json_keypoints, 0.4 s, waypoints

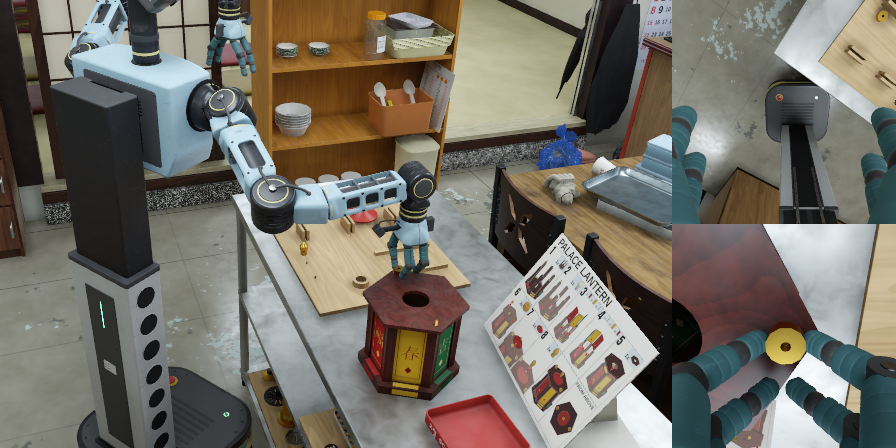R 174 -661 210, 0 0 -100, 56 83 0, 21, tips 19 -17 131, 19 20 131, -19 9 129, -19 -11 129. L 441 92 442, 0 0 -100, 0 -100 0, 112, tips 19 66 131, 19 -66 131, -19 -66 131, -19 66 131. Base. Camera -1047 -1258 1126, 72 47 -52, 57 -82 5
{"right": {"points": [174.1, -660.4, 330.5, 163.0, -677.6, 210.5, 185.9, -643.9, 210.4], "thumb": [18.7, -17.3, 131.4], "index": [18.6, 19.6, 131.1], "middle": [-18.6, 8.7, 129.1], "ring": [-18.6, -11.3, 129.1]}, "left": {"points": [441.2, 91.8, 561.8, 441.0, 26.2, 441.7, 440.9, 157.9, 442.0], "thumb": [18.6, 66.1, 131.0], "index": [18.6, -66.1, 131.1], "middle": [-18.6, -66.1, 131.0], "ring": [-18.6, 66.1, 131.0]}, "base": [0.0, 0.0, 0.000]}

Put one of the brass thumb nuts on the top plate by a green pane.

{"right": {"points": [156.2, -667.4, 329.5, 143.5, -667.1, 209.4, 169.1, -669.5, 209.5], "thumb": [19.1, -12.7, 130.3], "index": [18.6, 12.0, 129.1], "middle": [-18.6, 9.5, 129.5], "ring": [-18.6, -12.3, 129.3]}, "left": {"points": [440.8, 91.9, 561.9, 440.7, 26.3, 441.8, 440.6, 158.0, 442.1]}, "base": [-0.1, 0.0, 0.000]}
